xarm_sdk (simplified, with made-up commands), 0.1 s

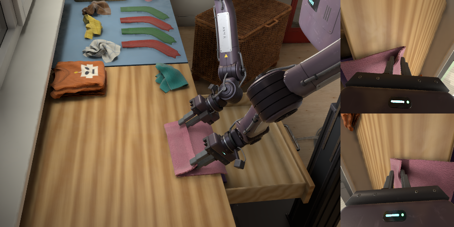R 434 -164 797, 73 -7 -68, -68 -1 -73, 18. L 426 31 798, 73 -7 -68, 68 0 73, 18. Base. Camera 645 842 1717, -12 -75 -65, -99 13 3
right.set_servo_cartesian([434.0, -164.4, 796.6, -132.9, -3.1, -92.8])
right.set_gripper_position(139)
left.set_servo_cartesian([425.8, 31.3, 797.9, 132.8, 2.8, 86.9])
left.set_gripper_position(137)
base.move(0.0, 0.0, 0.0)

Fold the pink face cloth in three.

right.set_servo_cartesian([420.1, -163.9, 797.8, -132.8, -3.1, -92.8])
left.set_servo_cartesian([412.5, 31.0, 799.3, 132.8, 2.8, 86.9])
base.move(0.1, 0.1, 0.0)
